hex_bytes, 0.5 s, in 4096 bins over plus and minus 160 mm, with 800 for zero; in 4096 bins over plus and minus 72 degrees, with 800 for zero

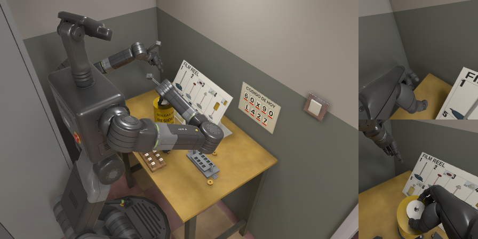R -79 898 1128, -35 91 24, 56 0 83, 32, tips 17 14 124, 16 78 126, 7 45 62, -10 43 56, -22 42 51. L -105 875 1412, 48 87 3, 6 0 -100, 36, tips 15 -12 125, 16 -83 125, 6 -44 74, -10 -40 66, -22 -39 60. Base. Camera 1097, 0 67 74, 100 0 0

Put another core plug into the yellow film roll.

7077906B97D981285492B8087688017FD8A98058007F38278027FB81B7FC7F280D5A3BF68B17C86E08EC9EC800800800800800800800800800800800800800800800800800800
